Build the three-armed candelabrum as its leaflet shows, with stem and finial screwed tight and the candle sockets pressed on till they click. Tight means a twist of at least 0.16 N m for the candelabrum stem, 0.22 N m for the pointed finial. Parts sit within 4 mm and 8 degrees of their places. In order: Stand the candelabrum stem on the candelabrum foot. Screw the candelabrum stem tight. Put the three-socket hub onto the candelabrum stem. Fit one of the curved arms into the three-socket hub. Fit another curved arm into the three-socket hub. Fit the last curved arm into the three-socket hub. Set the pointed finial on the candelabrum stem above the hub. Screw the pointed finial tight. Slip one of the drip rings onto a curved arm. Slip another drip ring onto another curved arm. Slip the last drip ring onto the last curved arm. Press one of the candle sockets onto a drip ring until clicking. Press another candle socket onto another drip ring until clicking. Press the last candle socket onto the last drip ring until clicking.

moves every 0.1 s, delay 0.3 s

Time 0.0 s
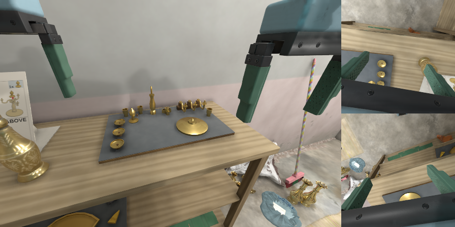C529 R539524293500600501402500481110e606507283 L443519297500600500402500481110e394501251 E490529

hold
R500498500 L500498500
R500493499e500492498 L500493499e501492498
R500486499e501485496 L500486499e501485497
R500480499e500480496 L500480499501500500500e502480496
R500476500501500500500e499478496 L500476499e504478497
R500475500e498478496 L500475500e505478497
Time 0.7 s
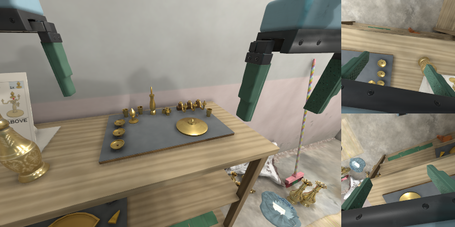C529 R539523293500600501402500482110e606507283 L443519297500600500402500481110e394502251 E490529

R500478500e499480497 L500477500e504480498
R500480500e499480497 L500479500e503480498
R500480500e500480497 L500480500e503479497
R500481500e500481497 L500482500e502480498
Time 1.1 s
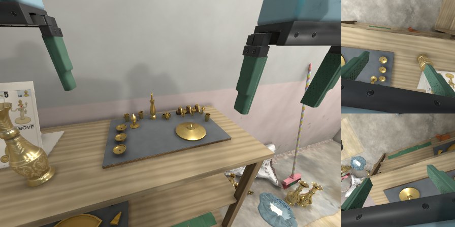C529 R539521295500600502402500481110e605507283 L443517299500600501402500481110e395501252 E490529

R500480500e500480497 L501480500e502480498
R500480500e500479497 L501479500e502479498
R500478500e500478497 L500478500e502478497
R500478500e500478497 L500478500e502478497
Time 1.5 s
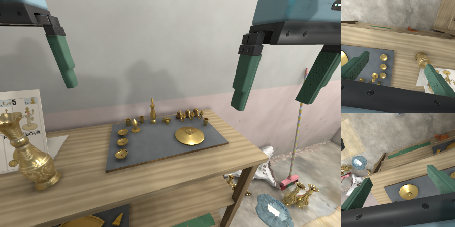C529 R538522298500600502402500482110e604507284 L442517302500600501402500481110e396501253 E490529

R500478500e500478497 L500478500e503478497
R500479500e500479497 L500479500e502479498
R500480500e500479497 L500480501e502479498
R500484501e501480497 L500484501e500480497
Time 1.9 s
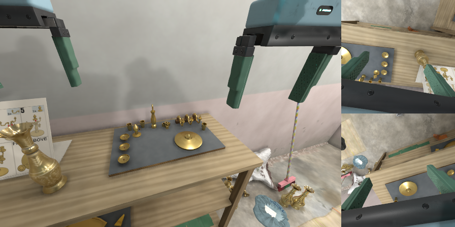C529 R538522300500600502402500481110e603507286 L442517304500600501402500481110e396501255 E490529

R500491502499500500500e501486498 L499492502e499486498
R500498502 L499499502499500500500
hold
hold
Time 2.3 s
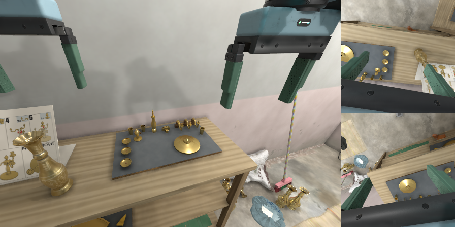C529 R537525305500600501402500481110e603508289 L441521309500600501402500481110e396502258 E490529

hold
hold
hold
B503498499
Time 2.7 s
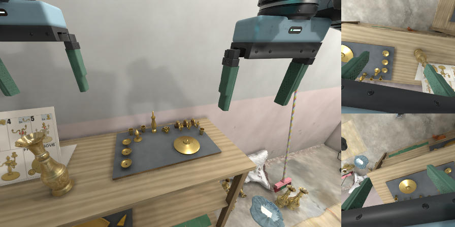C529 R537526306500600501402500482110e603508289 L441521310500600500402500481110e396503258 E490529

B507493498
B513487496
R502501502 B519481494
B524476492
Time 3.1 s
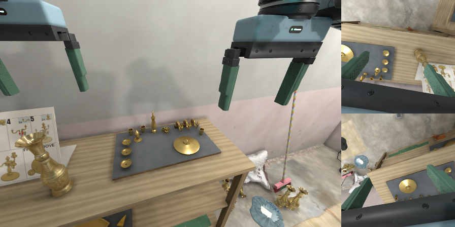C529 R537526306500600501402500482110e603508289 L441521310500600500402500481110e397503259 E490529

B528472491
B531469490
B533467489
B535465488
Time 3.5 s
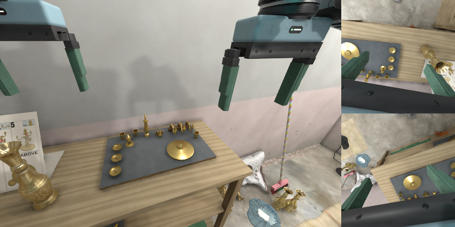C529 R537526305500600501402500482110e601508287 L441521310500600500402500481110e395503256 E490529

B536464488
B536464488
B535465488
B533467489
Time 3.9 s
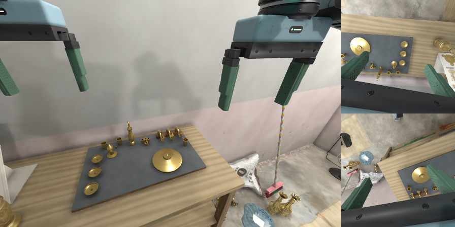C529 R537526305500600501402500482110e603508289 L441521310500600500402500481110e396503259 E490529

B531469490
B527473491
B523477492
B517483494
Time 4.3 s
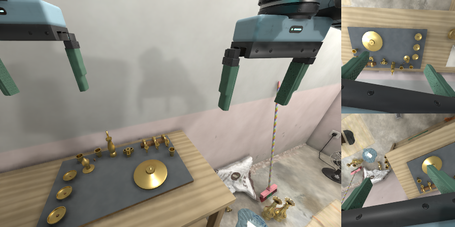C529 R537526305500600501402500482110e601508287 L441521310500600500402500481110e395502256 E490529

B512488496
B507493498
hold
hold
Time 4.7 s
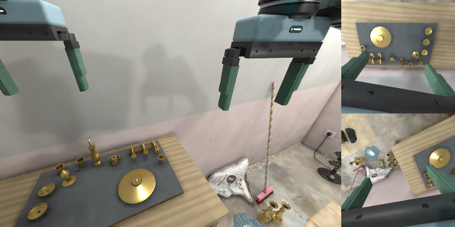C529 R537526305500600501402500482110e602508288 L441521310500600500402500481110e395502257 E490529

B501499500
hold
B503497499
B504496498
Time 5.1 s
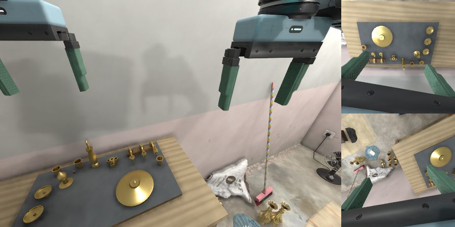C529 R537526305500600501402500482110e603508289 L441521310500600500402500481110e397503259 E490529

B504496498
B504496499
B505495499
B506495498
